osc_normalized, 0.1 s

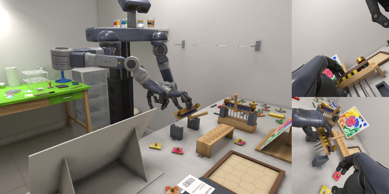R 428 -192 197, 0 0 -100, 77 64 0, 36, tips 15 21 124, 24 72 125, 6 72 125, -10 40 66, -21 39 60. L 467 -4 144, 69 -6 -72, -73 -1 -69, 28, tips 15 -26 124, 24 -68 125, 7 -69 125, -10 -43 56, -22 -42 51. Base. Camera 1007 -827 509, -69 66 -29, 70 72 -1

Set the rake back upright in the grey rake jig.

[0.000, 0.000, 0.000, 0.000, 0.000, 0.000, 0.25, 0.000, 0.000, 0.000, 0.000, 0.000, 0.000, 0.000, 0.000, 0.000, 0.000, 0.000, 0.000, 0.000, 0.000, 0.000, -0.006, 0.002, -0.020, 0.008, -0.095, -0.002, 0.73, 0.000, 0.000, 0.000, 0.000, 0.000, 0.000, 0.000, 0.000, 0.000, 0.000, 0.000, 0.000, 0.000, 0.000, 0.000, 0.000, 0.000, 0.000]
